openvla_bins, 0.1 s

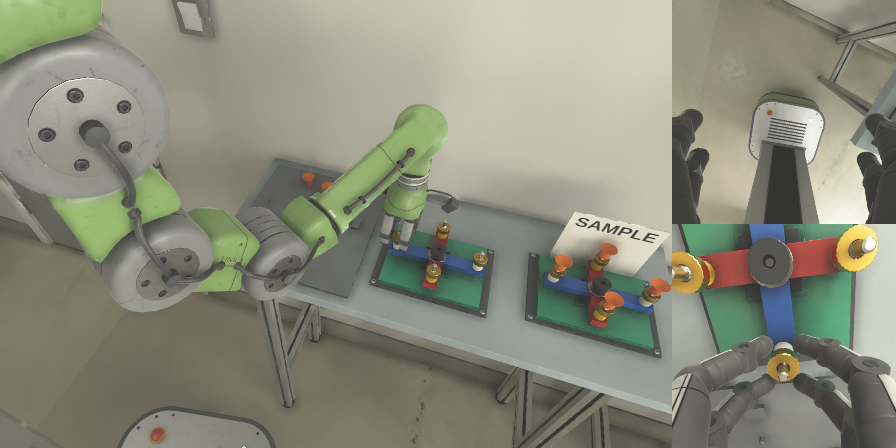R 126 23 855, -1 67 74, -42 67 -61, 16, tips 18 -16 146, 18 16 147, -18 15 147, -18 -16 147. L -433 -107 842, 0 67 74, 100 -1 2, 126, tips 18 74 147, 18 -74 147, -18 -74 147, -18 74 147. Base. Camera 721, 0 -67 -74

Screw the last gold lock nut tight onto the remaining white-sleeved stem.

127 128 128 128 100 97 32 128 128 128 128 128 128 128 128 128 128 128 128 128 128 128 128 128 128 255 128 128 128 128 128 128 128 128 128 128 128 128 128 128 128
